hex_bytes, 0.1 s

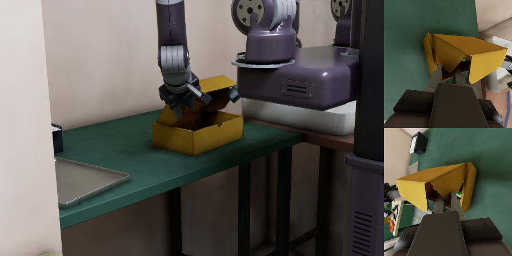R 117 317 1564, -75 63 -20, 24 54 81, 18. L -27 316 1395, 8 70 71, 79 -48 38, 30. Base. Camera 443, 0 26 97, 100 1 0

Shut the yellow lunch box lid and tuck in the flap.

801802808800800800D167CA7FD74B7F37AE838ADE800800800
